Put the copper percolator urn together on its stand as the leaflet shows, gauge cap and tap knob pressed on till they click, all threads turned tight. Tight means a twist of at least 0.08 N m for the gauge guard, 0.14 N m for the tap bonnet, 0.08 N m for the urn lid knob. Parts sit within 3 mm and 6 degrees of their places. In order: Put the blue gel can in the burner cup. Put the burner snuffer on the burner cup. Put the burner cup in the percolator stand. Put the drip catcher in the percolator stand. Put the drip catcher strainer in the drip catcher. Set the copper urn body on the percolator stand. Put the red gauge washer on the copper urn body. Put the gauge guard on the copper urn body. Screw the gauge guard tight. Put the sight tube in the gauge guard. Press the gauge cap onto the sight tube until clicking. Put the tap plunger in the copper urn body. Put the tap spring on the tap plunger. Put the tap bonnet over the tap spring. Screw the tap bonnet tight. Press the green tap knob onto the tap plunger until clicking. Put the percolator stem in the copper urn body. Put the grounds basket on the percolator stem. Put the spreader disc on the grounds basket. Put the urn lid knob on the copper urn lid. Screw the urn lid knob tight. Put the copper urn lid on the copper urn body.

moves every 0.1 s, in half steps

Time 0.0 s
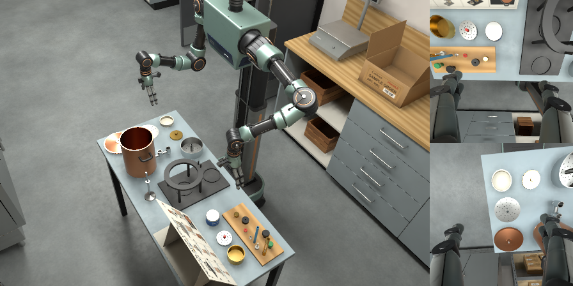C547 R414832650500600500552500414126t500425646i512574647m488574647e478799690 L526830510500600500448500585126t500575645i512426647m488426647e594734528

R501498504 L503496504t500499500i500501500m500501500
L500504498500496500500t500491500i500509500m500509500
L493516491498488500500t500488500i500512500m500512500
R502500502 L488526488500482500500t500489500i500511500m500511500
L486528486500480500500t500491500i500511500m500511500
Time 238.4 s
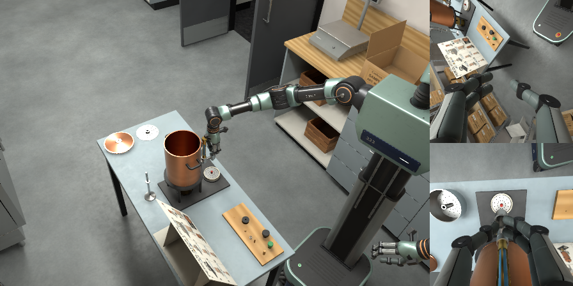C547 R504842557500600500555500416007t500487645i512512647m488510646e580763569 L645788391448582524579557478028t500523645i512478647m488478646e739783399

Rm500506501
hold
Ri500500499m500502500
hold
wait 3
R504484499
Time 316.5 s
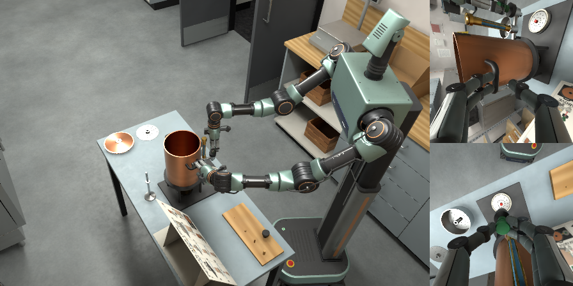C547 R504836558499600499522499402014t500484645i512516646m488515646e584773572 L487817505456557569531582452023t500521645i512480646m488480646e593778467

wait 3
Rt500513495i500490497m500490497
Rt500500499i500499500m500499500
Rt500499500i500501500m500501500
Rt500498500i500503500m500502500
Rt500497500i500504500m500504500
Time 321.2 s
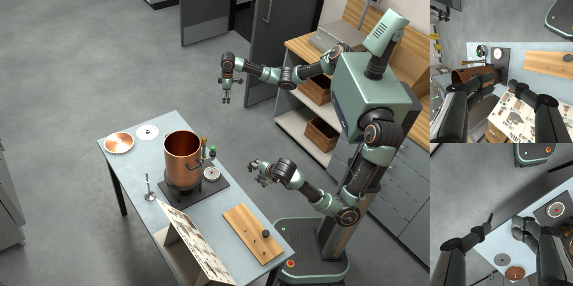C547 R522818635501600499496499400034t500474645i512525646m488525647e599776625 L549791481471579555545562435023t500521645i512480647m488480646e630792437

R523496622502512502500 L576478467493502491500
R522496614502510502500 L553484476495502495500
R518498598500508500500 L530490486
R514498573500506500500
R507498537502504502500
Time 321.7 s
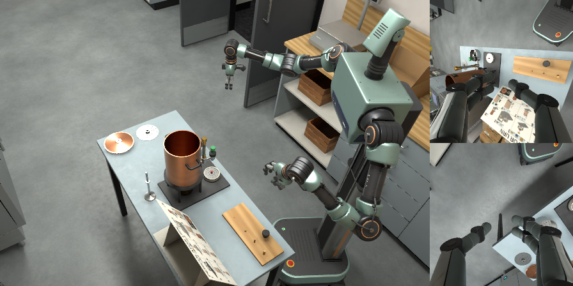C547 R527818663500600499487499401034t500474645i512525646m488525647e602767638 L562788475475582552547557432023t500521645i512480647m488480646e638783420

hold
hold
R504496497
R504496497500500500500
R504498499
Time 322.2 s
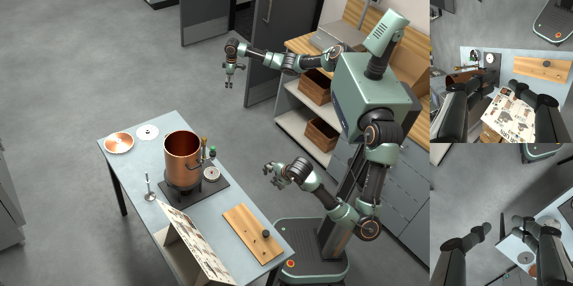C547 R527818665500600500487500401034t500474645i512525646m488525647e602766639 L561788475475582552547557432023t500521645i512480647m488480646e638783420

hold
L502500498
hold
hold
hold
B500499502
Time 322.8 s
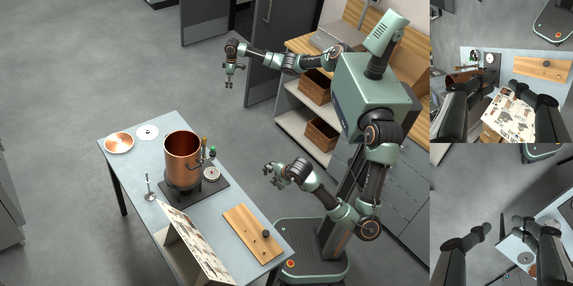C547 R527818665500600500487500401034t500474645i512525646m488525647e602766639 L561788475475582552547557432023t500521645i512480647m488480646e638783419

B501496507
B503492515
B505488525
B506483533
B507479540
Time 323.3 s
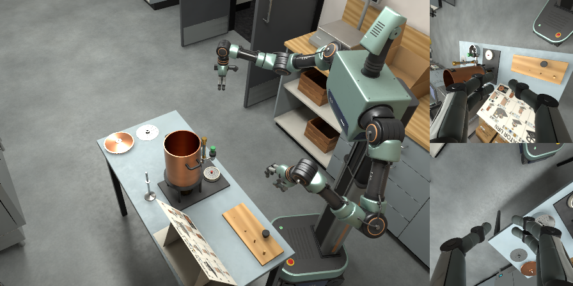C547 R513818659500600500495500400034t500474645i512525646m488525647e593766639 L564788472471582550552557437023t500521645i512480647m488480646e644783423

B509475548
B511472555
B512470561
B513467567
B515464572
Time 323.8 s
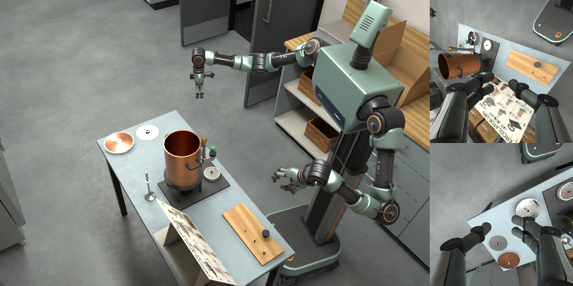C547 R484818640500600500515500401034t500474645i512525646m488525647e563766636 L570788468462582543564557448023t500521645i512480647m488480646e659783436

B516462575
B516461579
B516460581
B517459584
B518458584
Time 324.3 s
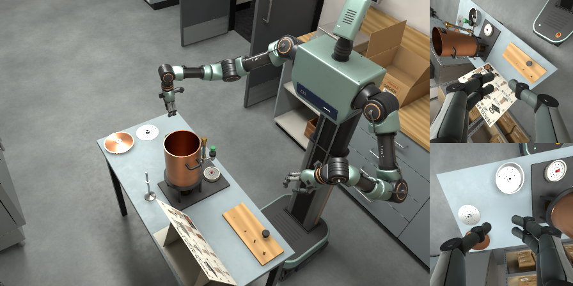C547 R444818598500600500546500411034t500474645i512525646m488525647e525766622 L582788463450582528577557471023t500521645i512480647m488480646e675783459

B517459582
B516460581
B516461579
B516461577
B515463573
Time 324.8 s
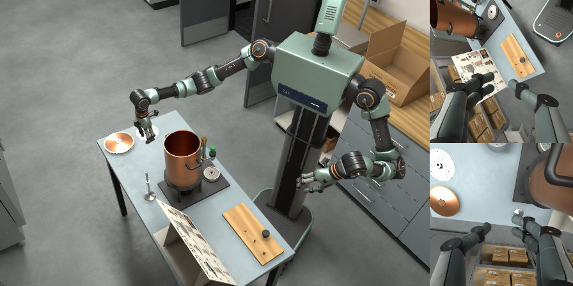C547 R422818550500600500570500429034t500474645i512525646m488525647e491766597 L593788462444582512582557496023t500521645i512480647m488480646e684783486

B514466568
B513469564
B511471558
B509474550
B508478544
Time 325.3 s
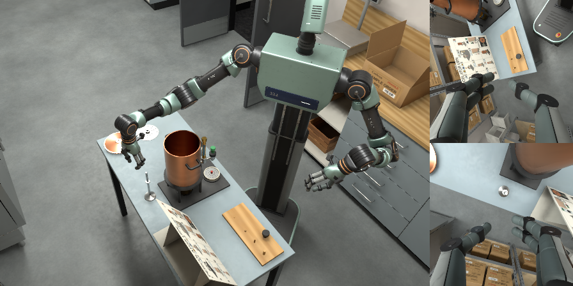C547 R415818515500600500583500445034t500474645i512525646m488525647e472766571 L601788463443582501581557512023t500521645i512480647m488480646e685783508

B507482536
R504496501 B505486528
B504489522
B502494512
hold
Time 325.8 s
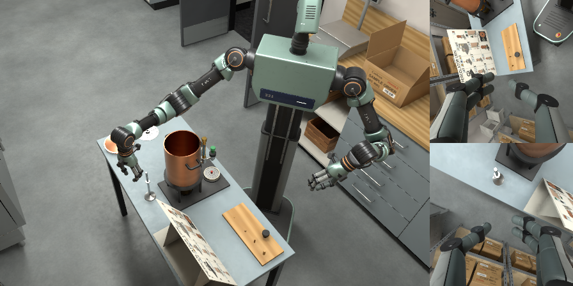C547 R415818497500600500588500453034t500474645i512525646m488525647e465766559 L604788464443582495580557520023t500521645i512480647m488480646e684783517

hold
R511510523
R518526542
R523544563
R525552577
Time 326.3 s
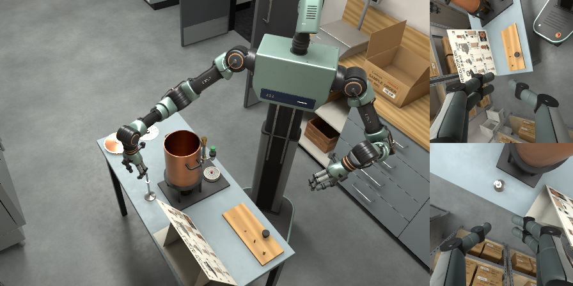C547 R419825507500600500588500453034t500474645i512525646m488525647e465769570 L605788464443582495580557520023t500521645i512480647m488480646e684783517

R528558583500498500500
R527556579
R523542563
R518528544
R511514523
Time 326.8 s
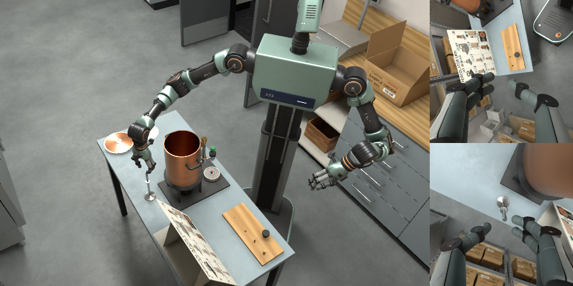C547 R424837524499600500589501454034t500474645i512525646m488525647e463766591 L605788464443582495580557520023t500521645i512480647m488480646e684783517

hold
hold
hold
hold
hold
R500498502
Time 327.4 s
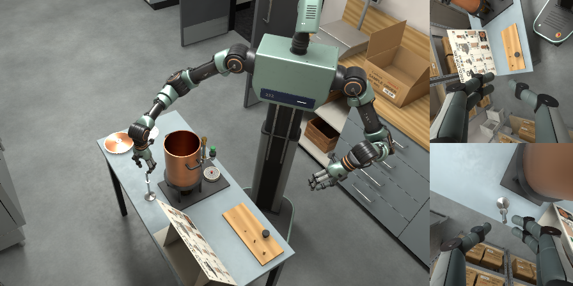C547 R424838524500600500589500454034t500474645i512525646m488525647e463766592 L605788464443582495580557520023t500521645i512480647m488480646e684783517

R500500500
hold
hold
hold
R506518499
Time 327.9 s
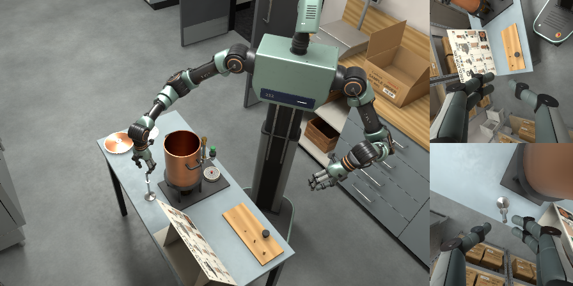C547 R424838524500600500589500454034t500474645i512525646m488525647e463766592 L605788464443582495580557520023t500521645i512480647m488480646e684783517

R507542495
R507554495
R504556499
R504556501
R504556501t500503500i500496500m500496500
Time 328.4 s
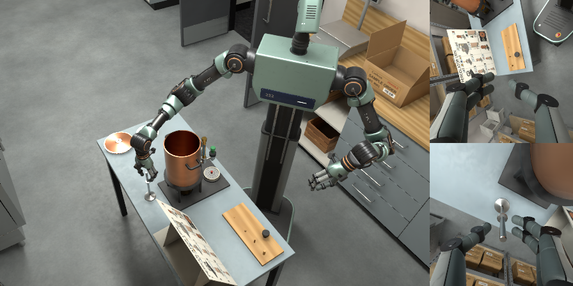C547 R425852523500600500589500454034t500474645i512525646m488525647e470775586 L605788464443582495580557520023t500521645i512480647m488480646e683783517

R502552502i500498500m500497500
R502544502500500500500i500497500m500497500
R502526502t500504500i500495500m500495500
R500508502t500504500m500495500
Rt500504500i500495500m500495500
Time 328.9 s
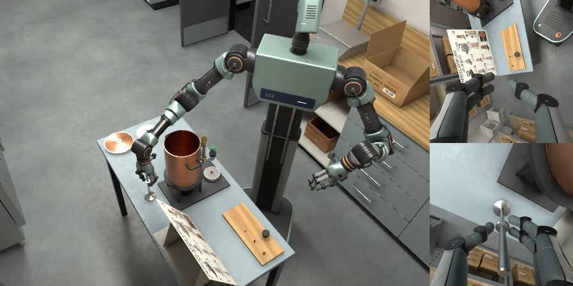C547 R425862523500600500589500454022t500480645i512519646m488519647e473779581 L605788464443582495580557520023t500521645i512480647m488480646e684783517

Rt500504500i500495500m500495500
Rt500504500i500495500m500495500
Rt500504500i500495500m500495500
Rt500499500i500499500m500499499
Rt500504499i500497499m500496499
Rt500508497i500495498m500494497
Rt500512496i500493497m500492497
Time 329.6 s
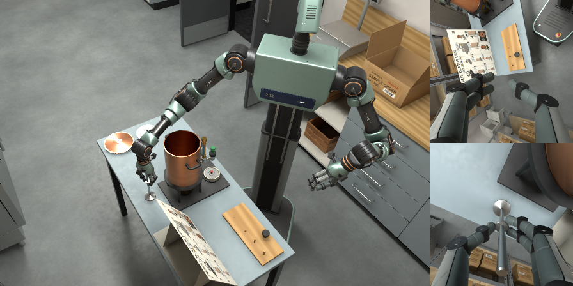C547 R425862523500600500589500454016t500483645i512515647m488515647e473779581 L605788464443582495580557520023t500521645i512480647m488480646e684783517

R502494502i500493497m500492497
R502476500498500500500i500492497m500491497
R502452498t500510496
R505430491496498501500
R509414480492494501500
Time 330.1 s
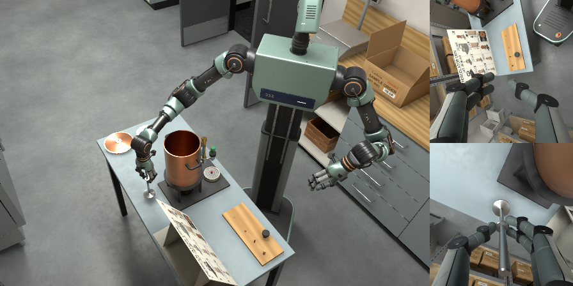C547 R425853521500600499589500455014t500484645i512515646m488515647e470775586 L605788464443582495580557520023t500521645i512480647m488480646e684783517

R512408474490494501500
R514402468488494502500
R515404466490494501500
R517402465490494501500
R521406465490496501500
